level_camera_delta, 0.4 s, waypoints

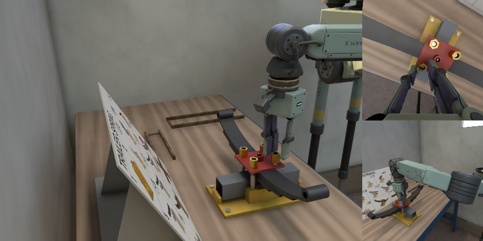R 212 378 712, 0 100 -1, -65 1 76, 27. Base. Camera 515, -1 39 92, 100 3 0

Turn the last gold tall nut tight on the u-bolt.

R496500502500396501500 B500500500
